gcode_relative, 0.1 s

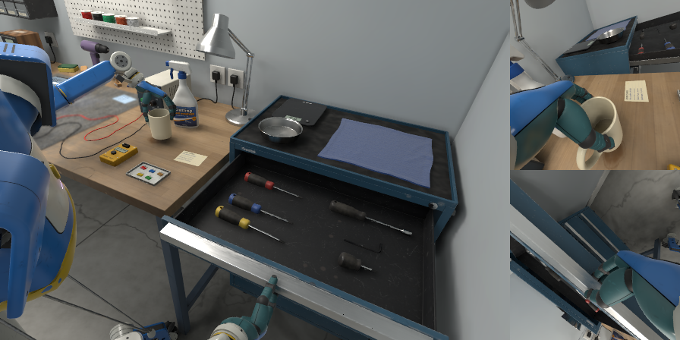R 471 -244 60, 77 57 27, 22 16 -96, 5, tips 15 36 124, 22 59 126, 4 53 124. L 419 526 99, -6 -34 -94, -99 17 0, 71, tips 15 -4 124, 21 -89 126, 3 -90 125. Camera 255 -526 591, 40 71 -58, 89 -46 5

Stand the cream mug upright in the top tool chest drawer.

T1 G91 G1 X0.0 Y0.0 Z0.0 A0.0 B0.0 C0.0 S0.0
T2 G91 G1 X1.8 Y-7.2 Z19.6 A0.0 B0.0 C0.0 S56.3
